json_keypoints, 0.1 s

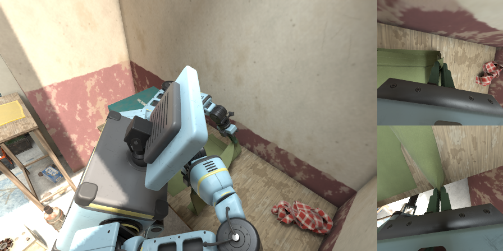R 310 13 178, 5 -7 -100, 59 -80 8, 6. L 564 353 110, 52 -14 -84, 47 -78 42, 7. Base. Camera 247 -423 924, 5 75 -66, 100 -5 2
{"right": {"points": [304.0, 20.9, 297.5, 302.9, 23.2, 176.8, 317.9, 2.6, 179.0]}, "left": {"points": [501.2, 369.8, 210.5, 570.2, 342.4, 115.2, 557.5, 363.6, 103.8]}, "base": [0.0, 0.0, 0.000]}

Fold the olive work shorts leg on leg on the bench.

{"right": {"points": [301.2, 27.4, 296.5, 299.1, 30.0, 175.8, 312.1, 6.6, 178.0]}, "left": {"points": [485.3, 389.2, 205.4, 557.8, 356.5, 114.5, 546.1, 377.1, 101.7]}, "base": [-0.1, 0.1, 0.000]}
